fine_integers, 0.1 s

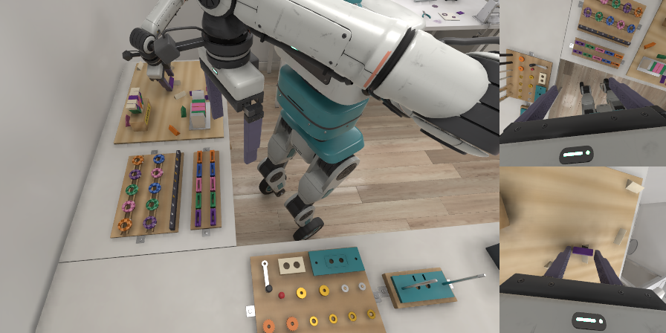R 402 -500 888, -24 -36 -90, -49 -75 44, 58. L 423 123 1168, 0 0 -100, 0 -100 0, 128. Base. Camera 569 419 1532, -30 -47 -83, -86 52 2
40169,-49966,88850,25907,-7759,-1790,5807,42275,12315,116816,31415,2,18,12800,0,0,0

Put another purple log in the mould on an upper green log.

40174,-49953,88884,25904,-7760,-1783,4607,42271,12308,116819,31416,0,20,12800,-23,-4,-4
